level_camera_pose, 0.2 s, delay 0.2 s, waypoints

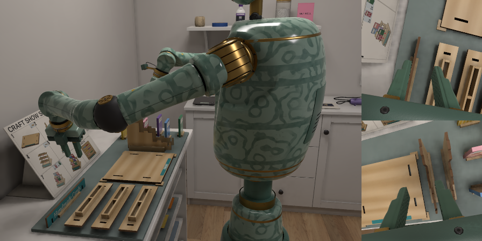R -147 390 1459, -41 91 -1, 14 8 99, 39. L -375 461 1069, 6 94 34, 99 -1 -17, 32. Base. Camera 636, -1 31 95, 100 2 0
R463597615459591499514508599039 L406615517506594534599499483032 B500500500

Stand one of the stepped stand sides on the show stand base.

R455611616465593506518501598034 L405620517506594534599500484032 B500501500
